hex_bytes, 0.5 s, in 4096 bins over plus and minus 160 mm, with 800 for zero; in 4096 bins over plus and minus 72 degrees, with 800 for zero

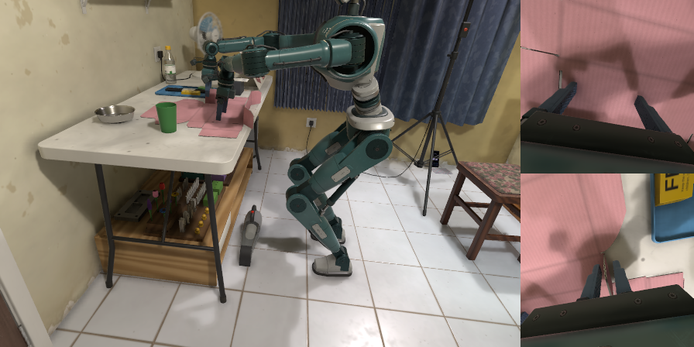R -243 363 1511, -9 100 0, 8 1 100, 22. L -154 397 1299, -15 99 2, 10 0 99, 104. Base. Camera 1153, 2 47 88, 100 -4 0

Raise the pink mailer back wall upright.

8028088098008097FFDB28008008008008008000DF800800800
